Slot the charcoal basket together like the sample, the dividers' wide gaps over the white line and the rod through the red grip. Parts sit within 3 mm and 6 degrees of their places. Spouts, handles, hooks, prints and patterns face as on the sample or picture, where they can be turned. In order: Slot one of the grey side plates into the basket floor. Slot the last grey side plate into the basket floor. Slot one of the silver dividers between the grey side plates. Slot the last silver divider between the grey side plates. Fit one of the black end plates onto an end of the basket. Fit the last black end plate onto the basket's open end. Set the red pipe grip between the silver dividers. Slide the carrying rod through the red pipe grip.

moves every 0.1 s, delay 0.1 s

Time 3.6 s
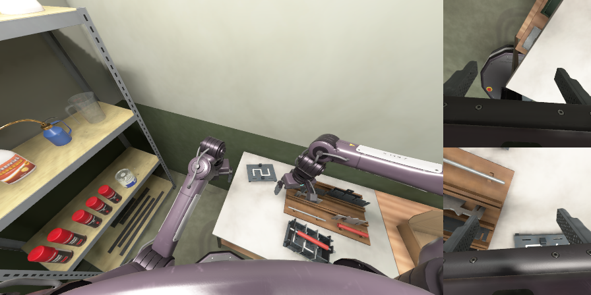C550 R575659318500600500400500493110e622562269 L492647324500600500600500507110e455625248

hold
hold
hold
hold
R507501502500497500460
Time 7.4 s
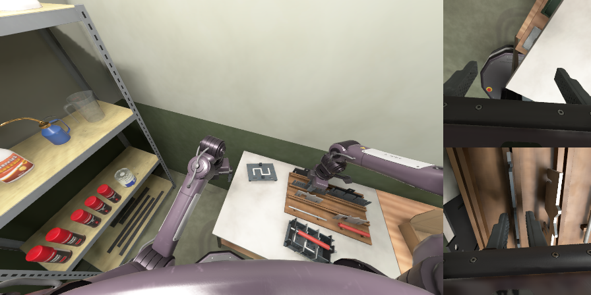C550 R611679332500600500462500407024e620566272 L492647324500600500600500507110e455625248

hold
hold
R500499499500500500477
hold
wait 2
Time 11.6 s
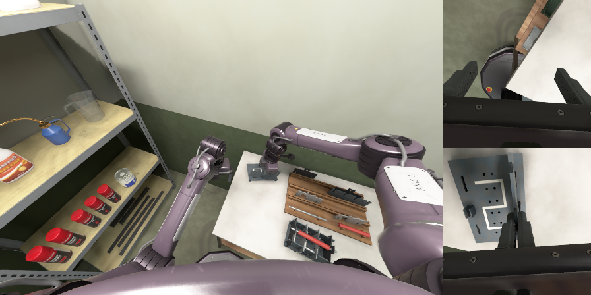C551 R558677351500600499502499400003e594571297 L493647324500600500600500507110e455625248

R499507499
R499505499
R499504499
hold
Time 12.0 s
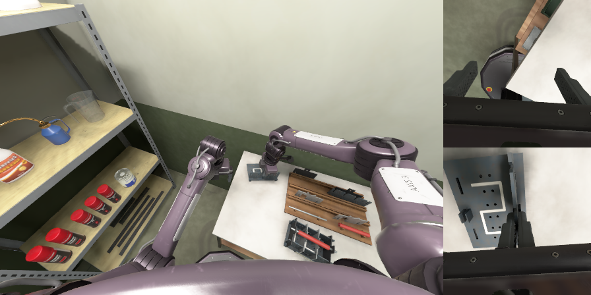C551 R557680351500600500502500400003e593573297 L493647324500600500600500507110e455625248

hold
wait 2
R500499499500500499516
hold
hold
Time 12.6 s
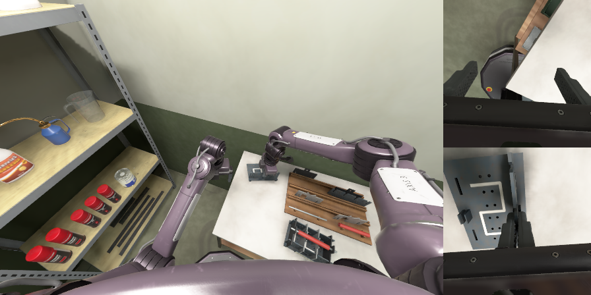C551 R558681351500600500502500400003e592573298 L493647324500600500600500507110e455625248

hold
hold
hold
hold
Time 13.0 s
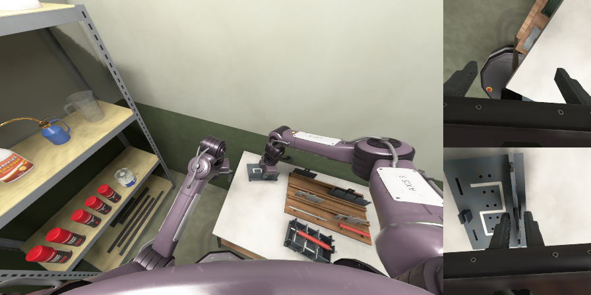C550 R558680351500600500502500400019e593573298 L493647324500600500600500507110e455625248

hold
hold
hold
hold
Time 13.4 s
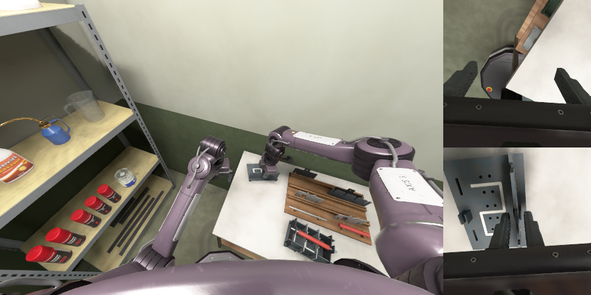C551 R558680351500600500502500400019e592573298 L493647324500600500600500507110e455625248

hold
hold
R499492499500500500504
R500483498
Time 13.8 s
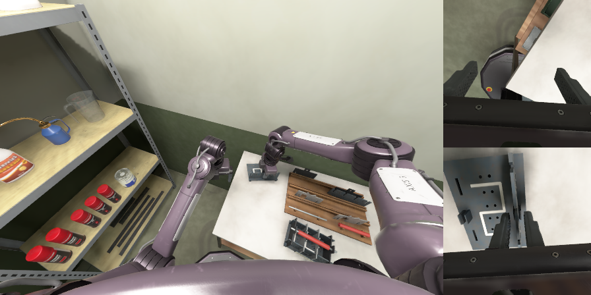C551 R558680351500600499502499400019e593572298 L493647324500600500600500507110e455625248

R506471497
R514463494
R526465490500501500500
R537473486500503500500
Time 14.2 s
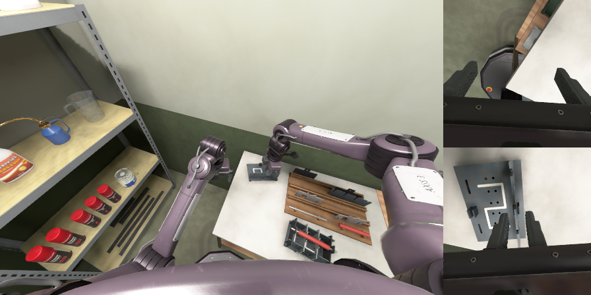C551 R562667349500600500502500400023e602565293 L493647324500600500600500507110e455625248

R543482485500506500500e527487478
R546489484500508500500e524490478
R547495484500508500500
R547498483500508500500
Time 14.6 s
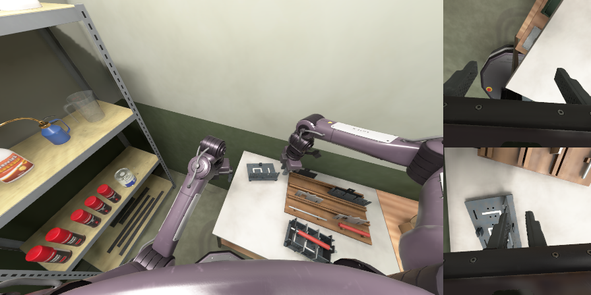C550 R579661344500600500494500400023e611561285 L492647324500600500600500507110e455625248

R547499483499508500500
R547499483500507500500
R548499483500508500500
R548499483500508499500
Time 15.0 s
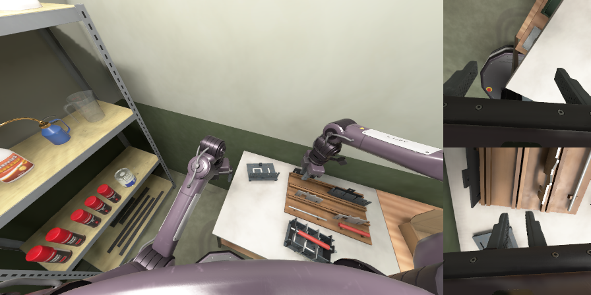C550 R603660336500600500481500402023e622560270 L492647324500600500600500507110e455625248

R547499484500508499500
R548499484500508500500
R548499483500508500500
R547499483500508500500
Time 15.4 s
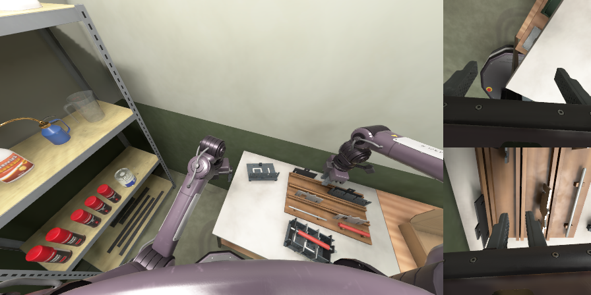C550 R625660330500600500468499405023e625559262 L492647324500600500600500507110e455625248

R547501483500508499500
R546503484500507499500
R542506485500505500500e498500502
R536509487501503500500
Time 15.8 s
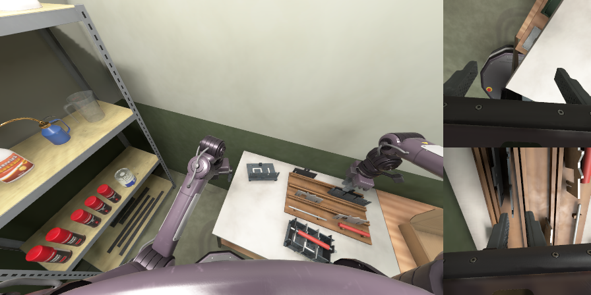C550 R646662323500600499458499409023e626559260 L492647324500600500600500507110e455625249

R522509492
R509508495
R502504498
hold
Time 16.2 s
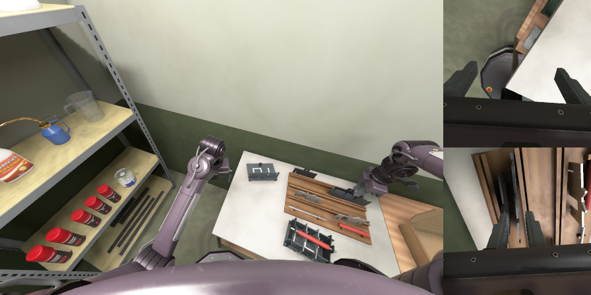C550 R654666320500600500457500410023e626560261 L492647324500600500600500507110e455625248

hold
hold
R498503500
R498509500
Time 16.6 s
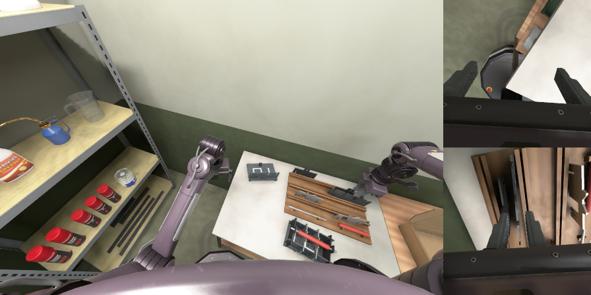C550 R654667320500600500457500410023e625561261 L492647324500600500600500507110e455625248

R498515500
R499519499
R498524498499500500500
R497531496
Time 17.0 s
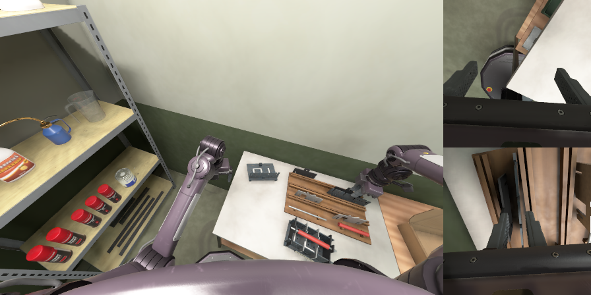C550 R656670323501600503456503410023e626562264 L493647325500600500600500508110e456625250

R497534495
R504505502500500501500
R508481509503501499500 L502499501
hold
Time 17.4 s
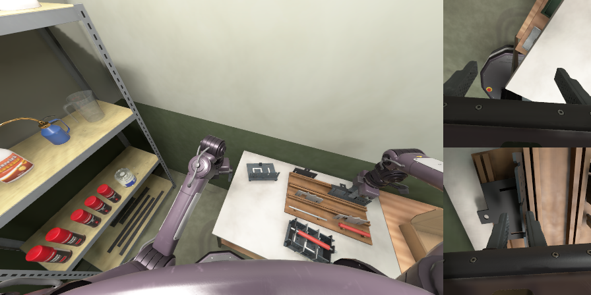C551 R656672323502600505456505411023e624563261 L492647324499600500600501508110e454625248

hold
hold
hold
hold
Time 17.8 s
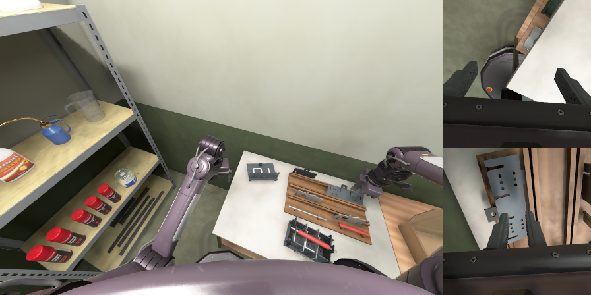C550 R656671323502600504456505411023e625563263 L492647325500600500600500507110e455625249

hold
hold
hold
R503499499500500500512
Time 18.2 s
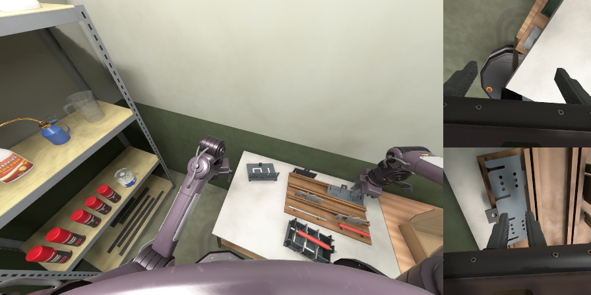C550 R656671323502600504456505411023e625563262 L492647324500600500600500507110e455625248

R509501500499499500500
R518503499498497501500
R525505498498496501500
R527507498498496501500e473525538
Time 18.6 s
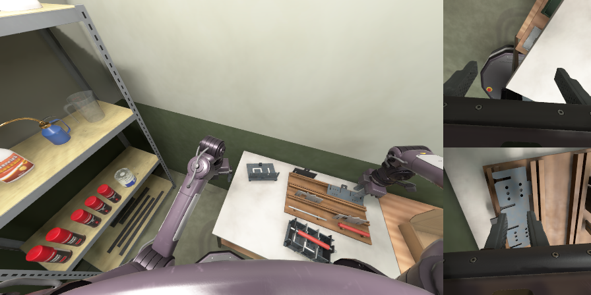C550 R662673323501600502458502409034e623565267 L492647324500600500600500507110e455625248

R526509498498497501500e465536538
R518505501499497500500e471535524
R507503501
R502502498
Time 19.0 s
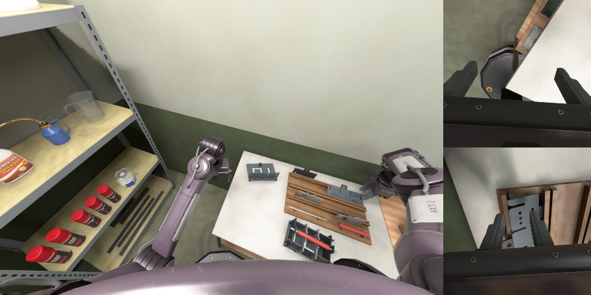C551 R672677323499600499463499407035e610579280 L492647324500600500600500507110e455625248

hold
hold
hold
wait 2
R497501496
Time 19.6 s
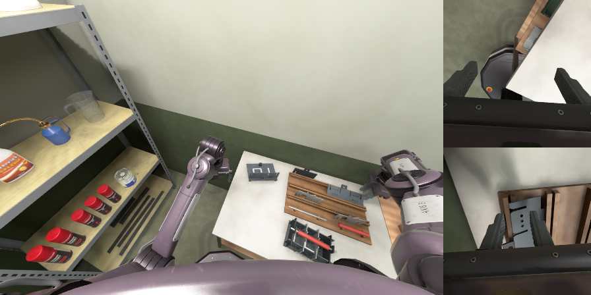C550 R673678323500600500463500407035e610580280 L492647324500600500600500507110e455625248

R497505496e501501498
R497509496e499506497
R498510497501500499500e495512498
R497508498
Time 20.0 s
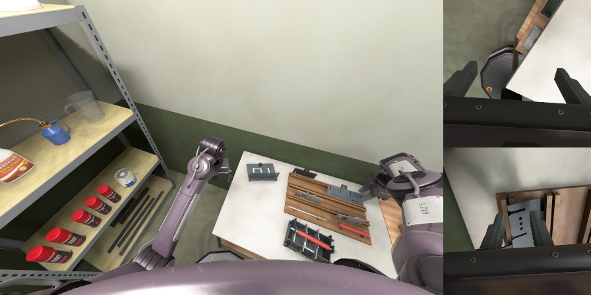C550 R672682323500600500463500407035e609583279 L492647324500600500600500507110e455625248

R497505498
hold
hold
R498498496
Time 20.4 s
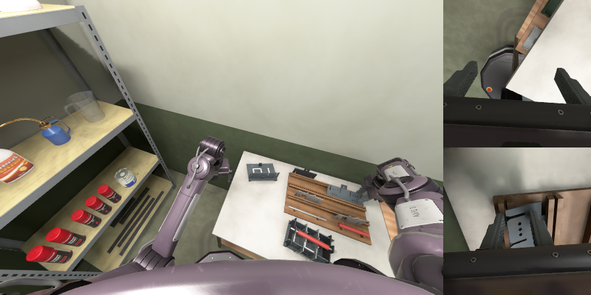C550 R672684323500600500463500407035e608585279 L492647324500600500600500507110e455625248

R497498494
R496497495
R496497496
R496496496
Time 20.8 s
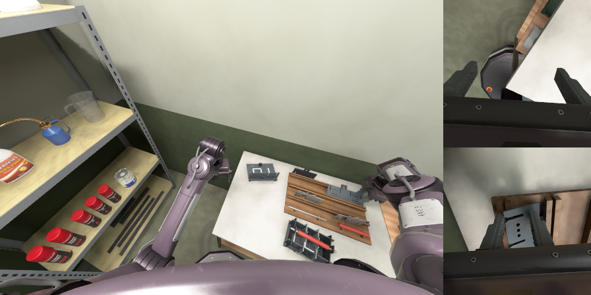C550 R672684322500600501463501407035e610582278 L492647324500600500600500507110e454625248

R496495495
R496493494
R496490493e505492499
R495488491
